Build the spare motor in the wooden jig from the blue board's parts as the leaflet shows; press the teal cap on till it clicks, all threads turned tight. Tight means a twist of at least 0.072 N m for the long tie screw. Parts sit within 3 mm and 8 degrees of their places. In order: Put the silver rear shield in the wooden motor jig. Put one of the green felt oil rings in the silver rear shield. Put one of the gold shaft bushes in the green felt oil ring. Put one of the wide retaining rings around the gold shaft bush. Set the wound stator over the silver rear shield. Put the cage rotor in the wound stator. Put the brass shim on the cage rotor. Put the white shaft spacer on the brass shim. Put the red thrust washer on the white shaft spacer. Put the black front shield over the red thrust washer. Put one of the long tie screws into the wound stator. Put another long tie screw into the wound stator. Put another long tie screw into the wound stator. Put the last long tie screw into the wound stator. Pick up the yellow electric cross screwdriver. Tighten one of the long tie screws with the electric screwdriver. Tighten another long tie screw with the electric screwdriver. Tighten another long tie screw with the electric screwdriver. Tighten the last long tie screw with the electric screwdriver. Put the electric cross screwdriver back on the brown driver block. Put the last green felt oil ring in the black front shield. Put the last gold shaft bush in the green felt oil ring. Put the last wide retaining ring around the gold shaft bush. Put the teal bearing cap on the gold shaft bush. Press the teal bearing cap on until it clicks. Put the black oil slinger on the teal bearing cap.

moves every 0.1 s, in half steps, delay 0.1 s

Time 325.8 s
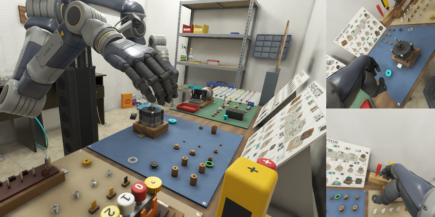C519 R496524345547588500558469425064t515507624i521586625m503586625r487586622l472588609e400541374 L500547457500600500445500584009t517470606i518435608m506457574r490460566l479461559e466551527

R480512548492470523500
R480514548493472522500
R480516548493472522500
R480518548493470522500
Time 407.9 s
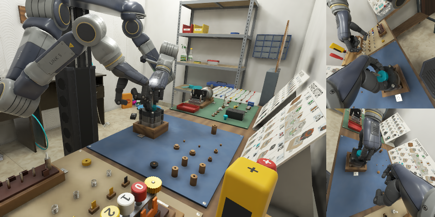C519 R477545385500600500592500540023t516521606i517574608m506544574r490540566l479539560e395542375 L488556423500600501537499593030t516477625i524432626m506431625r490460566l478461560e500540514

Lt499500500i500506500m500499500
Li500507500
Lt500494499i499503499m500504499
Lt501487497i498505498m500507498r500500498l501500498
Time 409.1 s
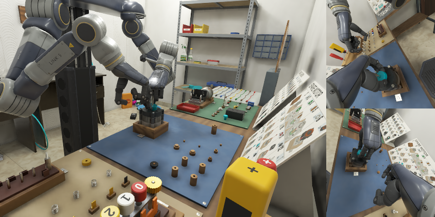C519 R477545385500600500592500540023t516521606i517574608m506544574r490540566l479539560e395541375 L488555423500600501537499593022t517472624i524438625m506432626r491460560l479460555e500539514

Lr499499498l500499498
hold
Lr500499499l500499499
Lr500499499l500499499
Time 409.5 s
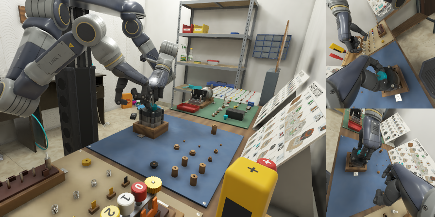C519 R477545385500600500592500540023t516521606i517574608m506544574r490540566l479539560e395541375 L488555423500600501537499593021t518471624i523439625m506432626r490460557l478460552e500539514

Lr500499499
Lr500499499l500499499
Lt498489497i499505499m500507498
Lt499495499i500502499m500503499
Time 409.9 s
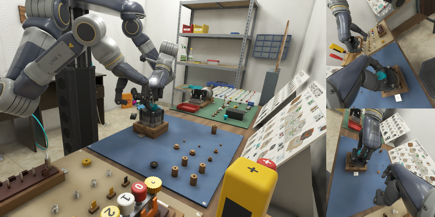C519 R477545385500600500592500540023t516521606i517574608m506544574r490540566l479539560e395541375 L487555423500600501537499593019t519470624i523439625m506432625r490458556l478459551e500539514

L504502499t500501500i500498500m500499500r500501501l500501501
Lt499504500i500495500m500496500
Lt498505500i500492500m500495500r500501502l501501502
Lt497512500i500486500m500490500r500501505l501501504
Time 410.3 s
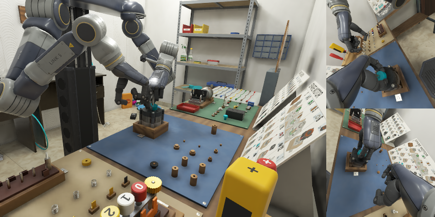C519 R477545385500600500592500540023t516521606i517574608m506544574r490540566l479539560e395541375 L488555423500600501537499593025t519473624i524436625m507430626r490459557l478459552e500539514

Lt497512500m500494500r500501503l501501503
Lt498508500r500500505l501501505
Lt498502500
Lr500499503l500500503
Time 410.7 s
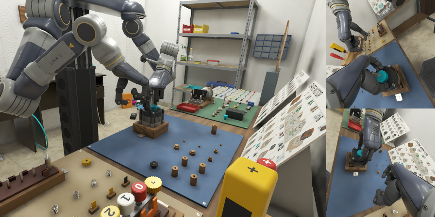C519 R477545385500600500592500540023t516521606i517574608m506544574r490540566l479539560e395542375 L488555423500600501537499593047t516485624i524423625m507422626r490460562l479461556e500540514

Lr500500502l500500502
L498500501r500500502
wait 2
Lt500497500i500502500m500503499
L501498502t500495500i500504500m500506499
